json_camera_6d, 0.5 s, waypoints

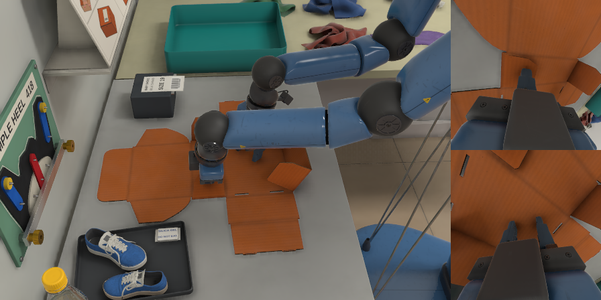R 59 1 1232, -16 77 62, -75 -50 43, 42. L -40 66 1156, -8 46 88, -8 -89 46, 0. Base. Camera 826, -3 -76 -65
{"right": {"position": [0.059, 0.001, 1.232], "rotation": [-0.639, 0.397, -0.659, -0.751, -0.504, 0.426], "gripper": 0.042}, "left": {"position": [-0.040, 0.066, 1.156], "rotation": [-0.994, 0.039, -0.106, -0.083, -0.885, 0.458], "gripper": 0.000}, "base": [0.000, 0.000, 0.000]}

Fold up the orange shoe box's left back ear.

{"right": {"position": [0.061, 0.011, 1.245], "rotation": [-0.639, 0.404, -0.654, -0.751, -0.512, 0.417], "gripper": 0.043}, "left": {"position": [-0.039, 0.033, 1.089], "rotation": [-0.990, -0.008, -0.141, -0.080, -0.786, 0.612], "gripper": 0.000}, "base": [0.000, 0.000, -0.001]}
